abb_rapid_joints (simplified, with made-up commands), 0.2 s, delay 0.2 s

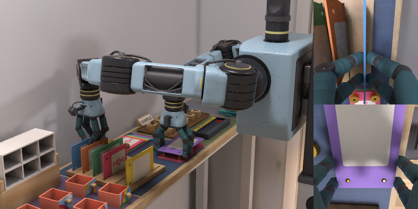R joints 80 27 -96 111 -103 84 85, 380 -35 851, 1 0 -100, -100 0 -1, 84, tips 19 -50 131, 19 50 132, -19 50 132, -19 -50 132. L joints 96 25 -105 70 -81 79 40, 571 141 906, 1 0 -100, 100 -6 1, 0, tips 19 5 131, 19 -9 130, -19 -9 130, -19 6 129. Torso joints 671. Base. Camera -336 1298 1455, 48 -83 -29, -87 -50 -1
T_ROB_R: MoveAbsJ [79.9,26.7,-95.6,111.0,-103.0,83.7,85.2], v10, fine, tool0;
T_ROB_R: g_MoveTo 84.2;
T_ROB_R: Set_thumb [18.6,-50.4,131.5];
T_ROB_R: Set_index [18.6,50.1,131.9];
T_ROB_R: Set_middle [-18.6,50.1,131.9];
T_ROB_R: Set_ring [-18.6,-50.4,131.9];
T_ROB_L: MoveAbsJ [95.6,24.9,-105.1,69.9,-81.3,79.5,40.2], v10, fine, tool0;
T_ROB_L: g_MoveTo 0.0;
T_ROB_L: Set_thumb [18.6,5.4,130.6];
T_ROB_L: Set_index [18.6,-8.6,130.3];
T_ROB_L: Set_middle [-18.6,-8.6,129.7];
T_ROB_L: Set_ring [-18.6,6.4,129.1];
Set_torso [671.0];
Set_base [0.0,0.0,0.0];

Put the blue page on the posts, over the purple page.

T_ROB_R: MoveAbsJ [79.1,26.3,-96.6,110.8,-104.3,83.2,85.8], v30, fine, tool0;
T_ROB_R: g_MoveTo 69.2;
T_ROB_R: Set_thumb [18.6,-37.8,132.1];
T_ROB_R: Set_index [18.6,28.1,131.9];
T_ROB_R: Set_middle [-18.6,28.2,131.9];
T_ROB_R: Set_ring [-18.6,-29.2,132.3];
T_ROB_L: MoveAbsJ [99.4,25.4,-103.2,70.4,-79.4,83.9,40.2], v150, fine, tool0;
T_ROB_L: Set_thumb [18.6,-23.6,107.7];
T_ROB_L: Set_index [18.6,31.5,95.4];
T_ROB_L: Set_middle [-18.6,30.4,95.7];
T_ROB_L: Set_ring [-18.6,-30.2,97.3];
